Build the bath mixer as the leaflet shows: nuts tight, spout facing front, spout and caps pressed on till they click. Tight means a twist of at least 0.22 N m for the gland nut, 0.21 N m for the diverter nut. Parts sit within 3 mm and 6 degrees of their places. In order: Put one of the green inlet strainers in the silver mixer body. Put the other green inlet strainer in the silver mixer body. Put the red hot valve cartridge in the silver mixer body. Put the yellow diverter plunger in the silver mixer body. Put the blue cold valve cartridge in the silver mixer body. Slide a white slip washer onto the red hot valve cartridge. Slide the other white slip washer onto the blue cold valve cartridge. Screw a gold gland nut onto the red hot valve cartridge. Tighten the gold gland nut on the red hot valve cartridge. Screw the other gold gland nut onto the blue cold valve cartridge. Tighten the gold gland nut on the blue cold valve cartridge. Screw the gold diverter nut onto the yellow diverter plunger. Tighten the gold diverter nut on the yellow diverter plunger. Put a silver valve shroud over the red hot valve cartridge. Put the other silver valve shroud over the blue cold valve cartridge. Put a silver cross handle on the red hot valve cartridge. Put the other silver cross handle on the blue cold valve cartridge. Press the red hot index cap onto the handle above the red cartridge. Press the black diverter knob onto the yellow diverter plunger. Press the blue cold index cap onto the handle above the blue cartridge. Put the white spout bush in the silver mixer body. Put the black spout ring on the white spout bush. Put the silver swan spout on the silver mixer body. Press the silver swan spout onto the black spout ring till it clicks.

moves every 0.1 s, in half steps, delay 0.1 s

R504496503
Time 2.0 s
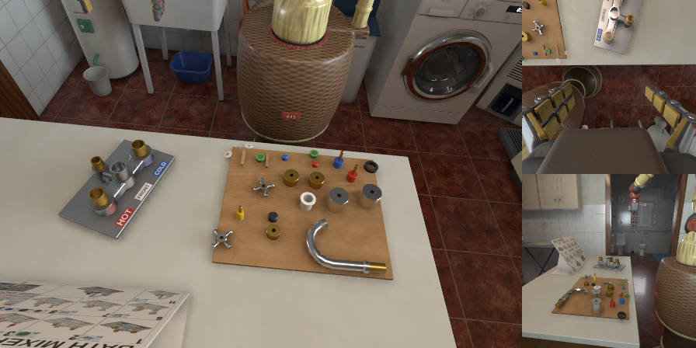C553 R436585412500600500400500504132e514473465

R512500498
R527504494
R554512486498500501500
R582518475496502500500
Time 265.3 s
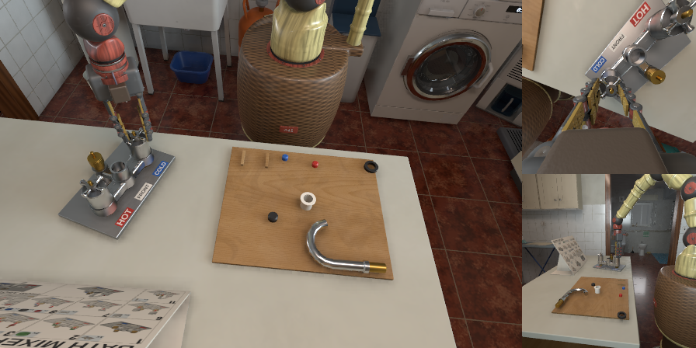C553 R435640382500600501408500460037e494506439

hold
R501496502
hold
hold
hold
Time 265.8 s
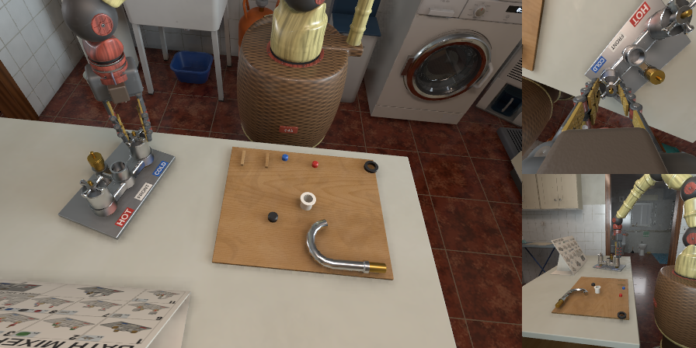C553 R435640382500600501408500460037e493506439

hold
R504496503500500500513
hold
hold
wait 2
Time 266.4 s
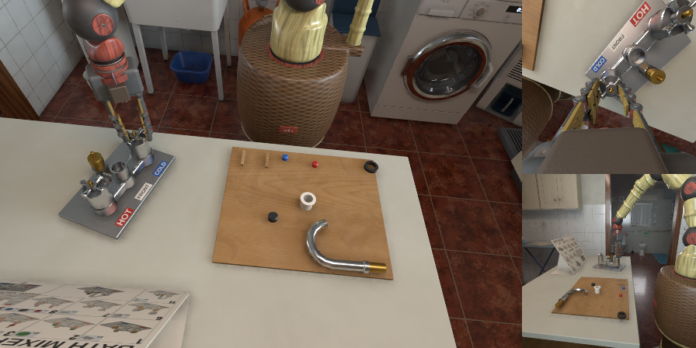C553 R435640382500600501408500460039e494506439

hold
R501498502
hold
hold
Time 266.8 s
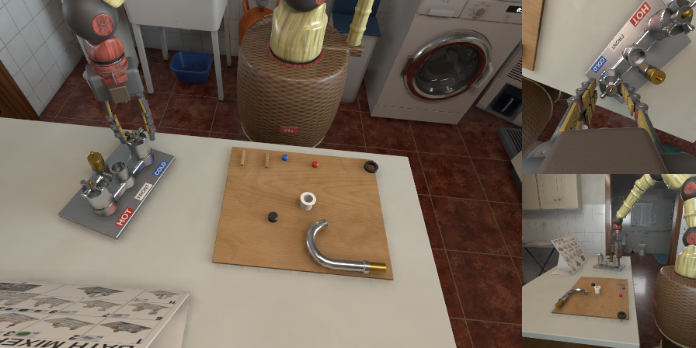C553 R435640382500600501408500460050e494506439

hold
R504484503
R507470501
R522454502
R540448503500502500478
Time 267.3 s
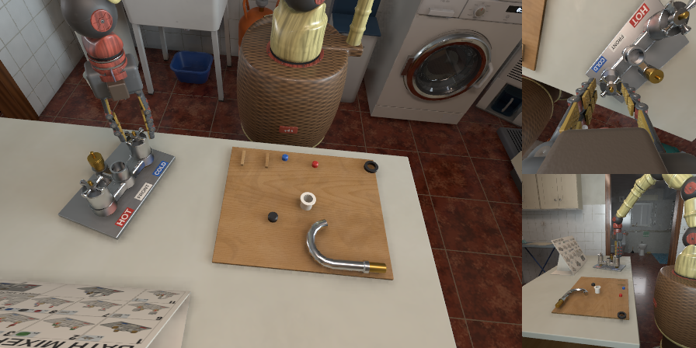C553 R435637382500600501408500460050e495505440

R565462503500510500500
R591488504502518499500
R612508505501520497500
R623516503499520498500
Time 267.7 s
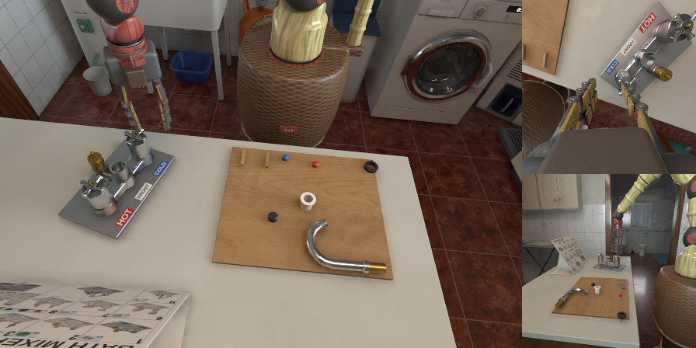C553 R448631383499600501406500467050e504499445

R626520506499522498500
R629520507499522498500
R628520505499520498500
R628520505499520498500
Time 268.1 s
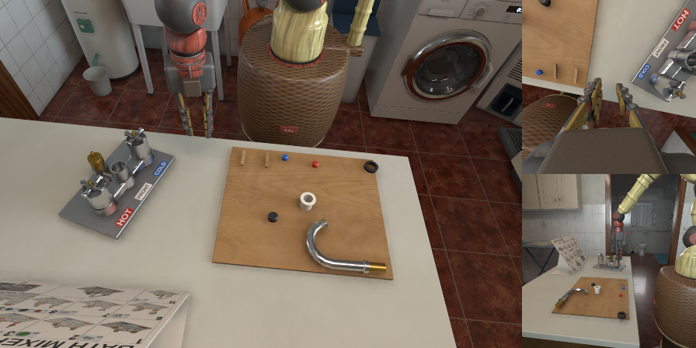C553 R475635384499600501402500482028e516496449

R628520505501522497500
R628518505501522497500
R628520505498520496500
R627520503498520496500
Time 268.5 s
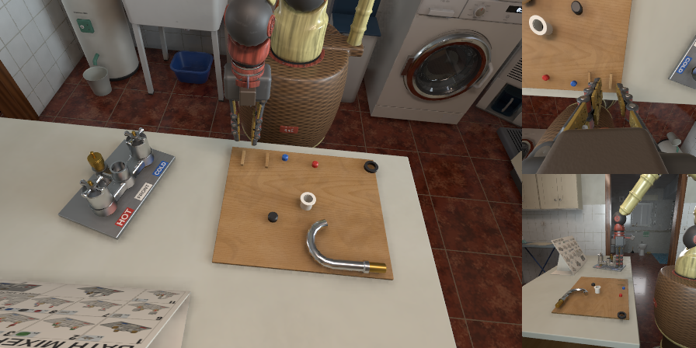C553 R503640385499600501400499498028e526495451

R625520504500522496500
R624520505500520496500
R612518505498518496500
R595516503498516496500
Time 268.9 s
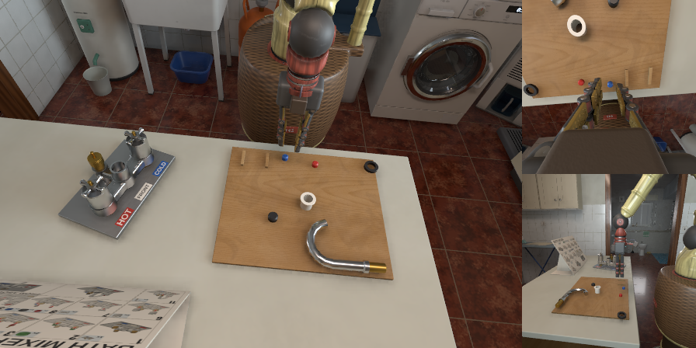C553 R530645386499600501401499513028e534495451

R570520503500512496500
R547526502501508497500
R522526502
R506520499
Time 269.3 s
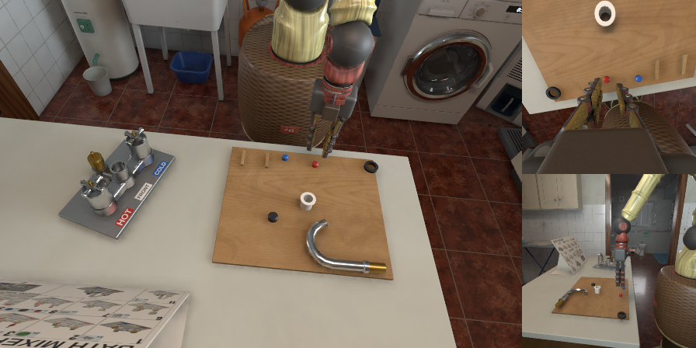C553 R547650386499600501403499523028e539497447

R498508501
hold
R499496503499500498500
hold
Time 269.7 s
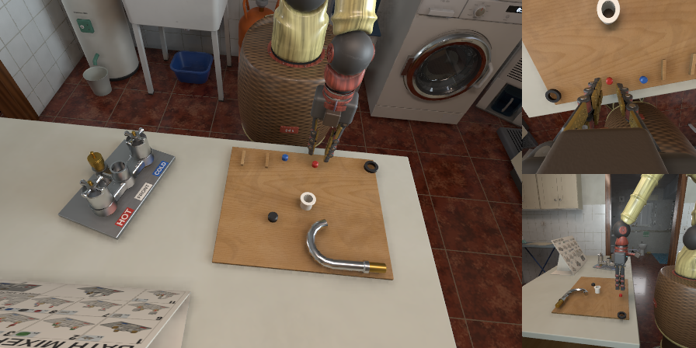C553 R548653386500600501403500523028e540499445

R498498501
hold
hold
R496498502
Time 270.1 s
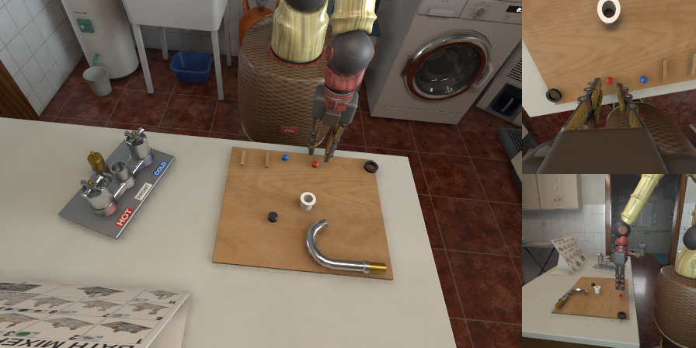C553 R548653386501600501403500523028e540499445

R495498503
hold
hold
hold
R498512501
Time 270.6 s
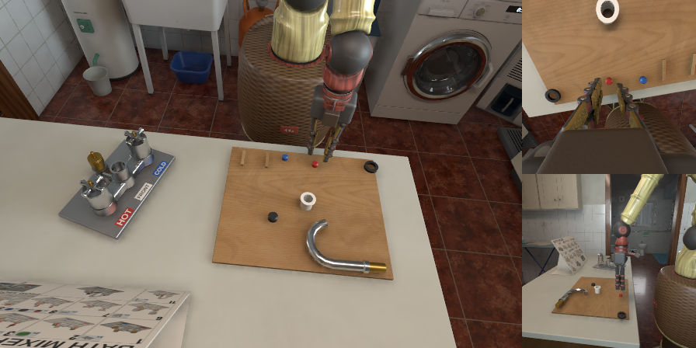C553 R547653386501600501403500523028e539499445

R497530504
R497540504
R497538504
R497532504
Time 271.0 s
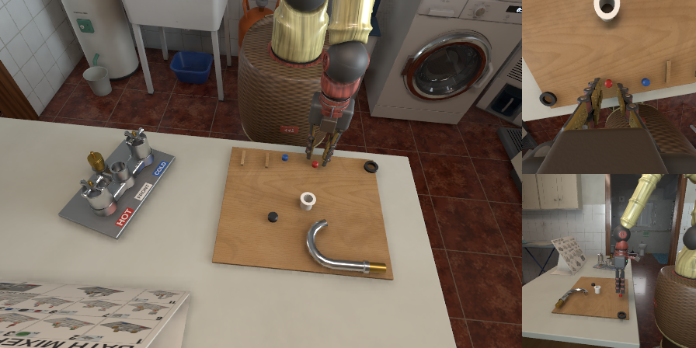C553 R547659386501600501403500523028e540501440

R499522503
R499510503
hold
hold
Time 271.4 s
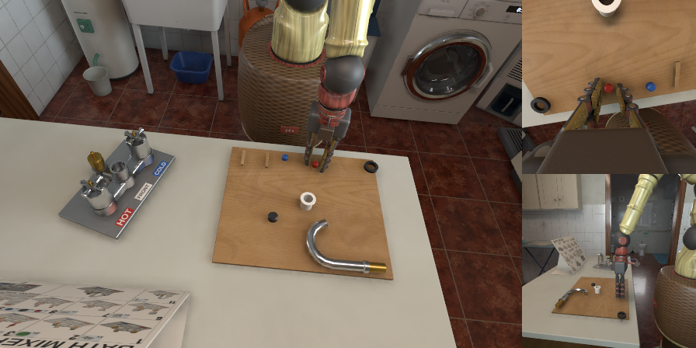C553 R547665386501600501403500523028e540504436

R498496501500500500479
hold
hold
hold
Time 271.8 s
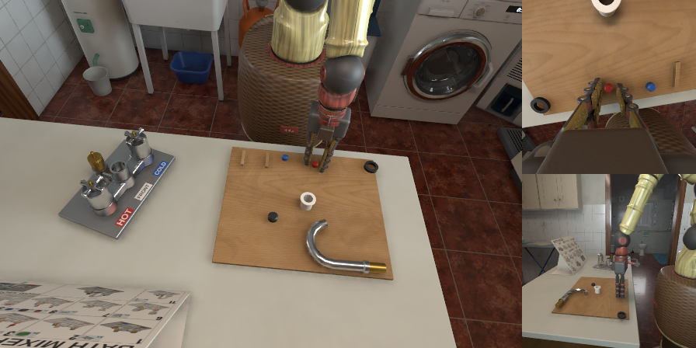C553 R547665386501600501403500523028e540504436

hold
hold
hold
hold
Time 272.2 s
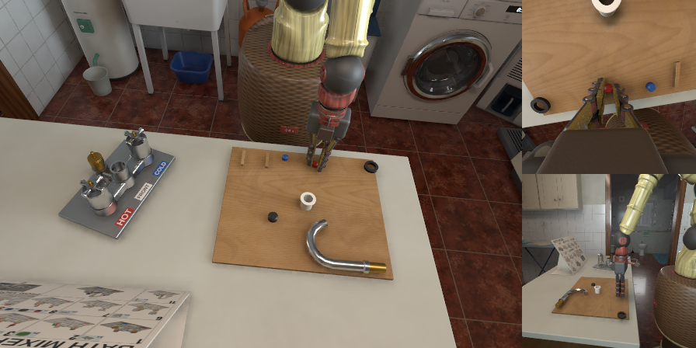C553 R547665386501600501403500523015e540504436

hold
hold
hold
hold
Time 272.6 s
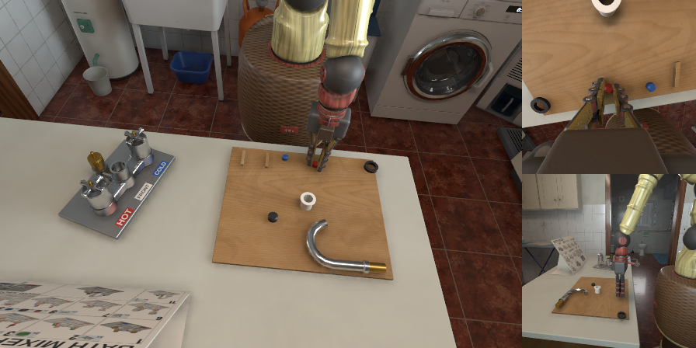C553 R547665386501600501403500523014e540504436

R496482502
R490466499
R470454491
R444454485
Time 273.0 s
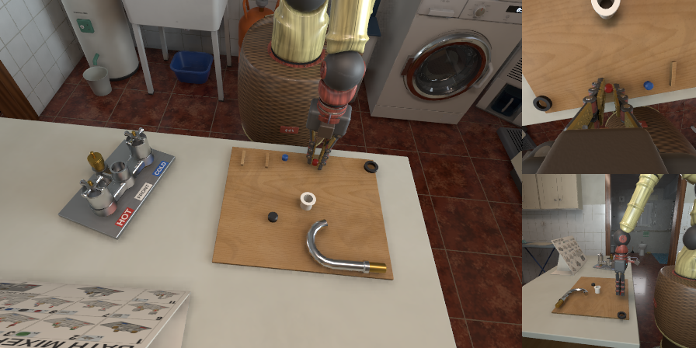C553 R546662386501600501403500523014e540502438

R413458475
R390466467
R380470464
R375470464
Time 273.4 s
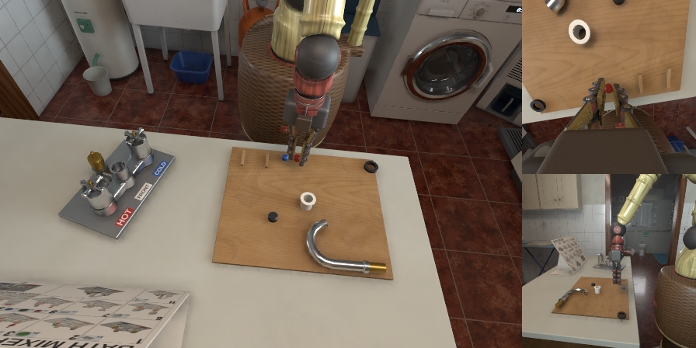C553 R530653381502600501403502523014e532500441

R375468464
R375468464
R374470462
R374470462
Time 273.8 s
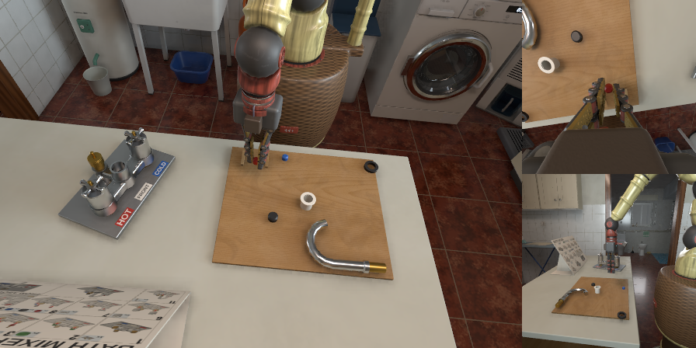C553 R503647372502600501403502523014e522500438

R375470464
R377468463
R377470463
R376470461
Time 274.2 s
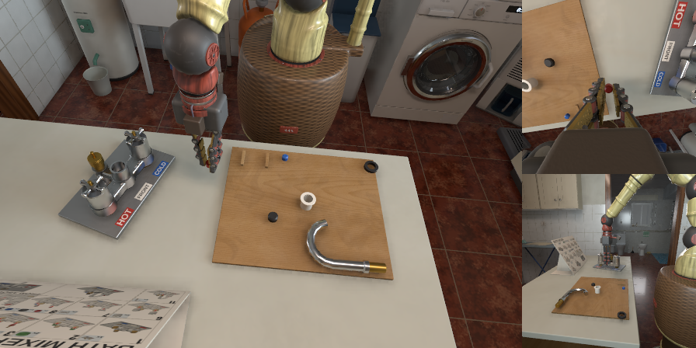C553 R476640363502600501403501523014e511503433

R377470463
R377468463
R380468464
R385470465
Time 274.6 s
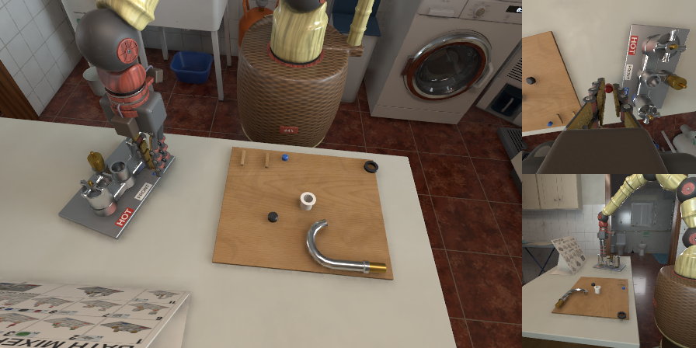C553 R449634355502600501403501523014e498509427

R399474469
R415478474
R435484481
R454492487
